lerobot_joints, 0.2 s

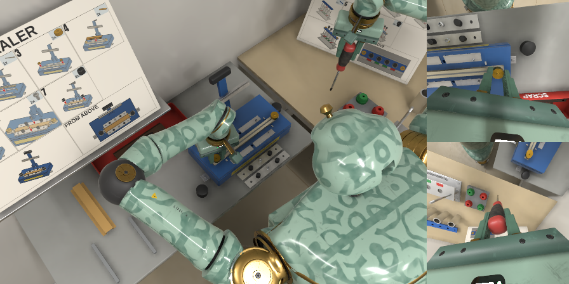R joints 154 61 -115 110 -106 129 -128, 410 -316 285, 0 0 -100, 78 63 -1, 29. L joints 120 29 -110 116 -105 87 -134, 425 95 83, 0 0 -100, 20 98 0, 22. Torso joints 266. Base. Camera 1 392 1096, 41 -27 -87, -55 -83 1
{"right_j1.pos": 153.8, "right_j2.pos": 60.7, "right_j3.pos": -115.5, "right_j4.pos": 110.1, "right_j5.pos": -105.8, "right_j6.pos": 128.8, "right_j7.pos": -128.4, "right_grip.pos": 26, "left_j1.pos": 119.6, "left_j2.pos": 28.8, "left_j3.pos": -110.0, "left_j4.pos": 116.1, "left_j5.pos": -104.9, "left_j6.pos": 87.3, "left_j7.pos": -134.2, "left_grip.pos": 20, "t1.pos": 266.0, "forward.pos": 0.0, "left.pos": 0.0, "turn_left.pos": 0.0}

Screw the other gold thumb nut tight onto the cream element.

{"right_j1.pos": 153.9, "right_j2.pos": 60.8, "right_j3.pos": -115.5, "right_j4.pos": 110.1, "right_j5.pos": -105.8, "right_j6.pos": 128.9, "right_j7.pos": -128.4, "right_grip.pos": 0, "left_j1.pos": 119.9, "left_j2.pos": 28.6, "left_j3.pos": -110.4, "left_j4.pos": 116.3, "left_j5.pos": -104.6, "left_j6.pos": 86.8, "left_j7.pos": -140.3, "left_grip.pos": 0, "t1.pos": 266.0, "forward.pos": 0.0, "left.pos": -0.1, "turn_left.pos": 0.0}
